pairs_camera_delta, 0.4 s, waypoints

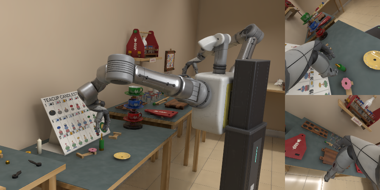R 352 -140 2125, -5 98 18, -76 -15 63, 104, tips 9 -10 133, 25 112 135, 7 113 135, -11 113 131. L -209 175 1480, -5 98 18, -43 14 -89, 42, tips 14 -23 134, 25 -80 135, 7 -81 135, -11 -44 71. Base. Camera 570, 5 -98 -19

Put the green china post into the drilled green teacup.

R: position x=+0 y=+0 z=+0 rotation rx=-0.1 ry=+0.0 rz=+0.1 | L: position x=+1 y=+4 z=+2 grip=+6 thumb thumb_x=-1 thumb_y=+2 thumb_z=+0 index index_x=+0 index_y=-2 index_z=+0 middle middle_x=+0 middle_y=+0 middle_z=+0 ring ring_x=+0 ring_y=+0 ring_z=+1 | base forward=+0 left=+0 turn_left=+0.0
